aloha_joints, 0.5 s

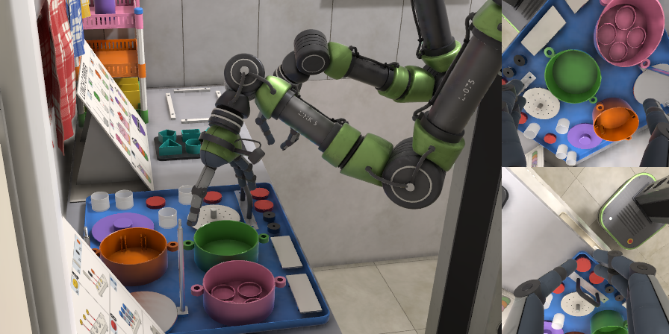R joints -2 -29 141 -26 -81 -141, 316 -260 125, 0 0 -100, -76 64 1, 21, tips 0 -20 145, 12 19 146, -12 19 146. L joints -32 11 107 -40 -103 -119, 498 46 148, 0 1 -100, 71 71 1, 126, tips 0 86 138, 12 -86 139, -12 -86 139. Torso joints 661. Base. Camera 660 1103 761, -18 -87 -45, -98 19 2
[-0.551, 0.200, 1.862, -0.705, -1.804, -2.071, 1.00, 0.000, 0.086, 0.138, 0.012, -0.086, 0.139, -0.012, -0.086, 0.139, -0.035, -0.511, 2.460, -0.450, -1.413, -2.459, 0.17, 0.000, -0.020, 0.145, 0.012, 0.019, 0.146, -0.012, 0.019, 0.146, 0.661, 0.000, 0.000, 0.000]

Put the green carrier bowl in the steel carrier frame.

[-0.610, 0.158, 1.742, -0.694, -1.708, -1.918, 1.00, 0.000, 0.084, 0.140, 0.012, -0.083, 0.142, -0.012, -0.083, 0.142, -0.035, -0.510, 2.458, -0.450, -1.413, -2.459, 0.17, 0.000, -0.020, 0.145, 0.012, 0.019, 0.146, -0.012, 0.019, 0.146, 0.661, 0.000, 0.000, 0.000]
